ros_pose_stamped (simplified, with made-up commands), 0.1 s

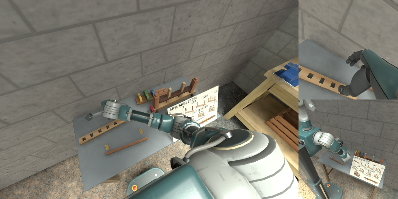R 540 40 208, 6 16 -99, 100 1 6, 64, tips 15 8 124, 23 86 125, 6 86 125, -9 40 66, -21 39 59. Base. Head -27 56. Camera 117 -34 866, 50 -25 -83, -45 -89 0
pose: {position: {x: 0.5401, y: 0.0405, z: 0.2076}, orientation: {x: -0.700, y: -0.709, z: -0.078, w: 0.036}}
gripper: {position: 0.0637}
thumb: {thumb_x: 0.0148, thumb_y: 0.0076, thumb_z: 0.1242}
index: {index_x: 0.0234, index_y: 0.0861, index_z: 0.1254}
middle: {middle_x: 0.0064, middle_y: 0.0865, middle_z: 0.1254}
ring: {ring_x: -0.0095, ring_y: 0.0401, ring_z: 0.0659}
little: {little_x: -0.0215, little_y: 0.0394, little_z: 0.0594}
base: {forward: 0.0000, left: 0.0000, turn_left: 0.000}
head: {pan: -0.470, tilt: 0.977}

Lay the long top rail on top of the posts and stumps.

pose: {position: {x: 0.5405, y: 0.0685, z: 0.1635}, orientation: {x: -0.693, y: -0.713, z: -0.097, w: 0.049}}
gripper: {position: 0.0636}
thumb: {thumb_x: 0.0149, thumb_y: 0.0079, thumb_z: 0.1242}
index: {index_x: 0.0233, index_y: 0.0863, index_z: 0.1254}
middle: {middle_x: 0.0064, middle_y: 0.0866, middle_z: 0.1254}
ring: {ring_x: -0.0095, ring_y: 0.0402, ring_z: 0.0659}
little: {little_x: -0.0213, little_y: 0.0395, little_z: 0.0594}
base: {forward: 0.0001, left: 0.0000, turn_left: 0.000}
